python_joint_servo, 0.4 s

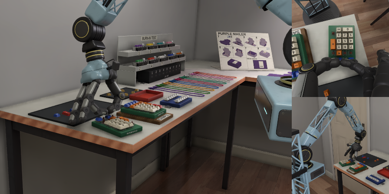R joints 16 41 9 104 3 55 -67, 623 -49 33, -32 20 -93, 55 84 -1, 0, tips 0 -12 157, 30 112 167, 0 9 159, -30 113 167. Torso joints 455. Camera 286 900 340, 21 -95 -24, -97 -23 4
arm.servo_j([0.284, 0.716, 0.164, 1.818, 0.059, 0.968, -1.173])
arm.gripper.move(0.000)
arm.move_thumb(0.000, -0.012, 0.157)
arm.move_index(0.030, 0.112, 0.167)
arm.move_middle(0.000, 0.009, 0.159)
arm.move_ring(-0.030, 0.113, 0.167)
torso.move(0.455)

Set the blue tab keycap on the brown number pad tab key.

arm.servo_j([0.306, 0.730, 0.132, 1.751, 0.165, 0.988, -1.017])
arm.gripper.move(0.018)
arm.move_thumb(0.000, -0.021, 0.158)
arm.move_index(0.030, 0.124, 0.157)
arm.move_middle(0.000, 0.019, 0.160)
arm.move_ring(-0.030, 0.125, 0.158)
